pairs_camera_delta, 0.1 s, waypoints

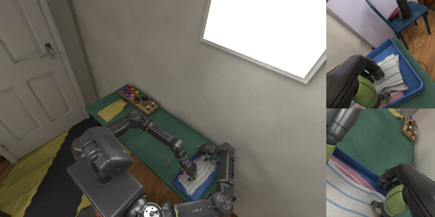R 250 315 1144, -5 69 72, -74 -51 43, 37, tips 15 21 125, 21 73 126, 4 73 125, -13 71 122, -28 74 109. L 135 400 1055, -5 69 72, -75 -50 43, 37, tips 15 -21 124, 21 -73 126, 4 -73 126, -12 -70 122, -28 -72 110. Base. Camera 1076, 5 -69 -72

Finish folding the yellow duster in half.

R: position x=-2 y=-2 z=+1 grip=+1 thumb thumb_x=+0 thumb_y=+0 thumb_z=+0 index index_x=+0 index_y=+0 index_z=-1 middle middle_x=+0 middle_y=+0 middle_z=+0 ring ring_x=+0 ring_y=+2 ring_z=+0 little little_x=+0 little_y=+0 little_z=+0 | L: position x=-2 y=-3 z=+0 grip=-1 thumb thumb_x=+0 thumb_y=+0 thumb_z=+0 index index_x=+0 index_y=+0 index_z=-1 middle middle_x=+0 middle_y=+0 middle_z=+0 ring ring_x=+0 ring_y=-3 ring_z=+0 little little_x=+0 little_y=-2 little_z=-1 | base forward=+0 left=+0 turn_left=+0.0
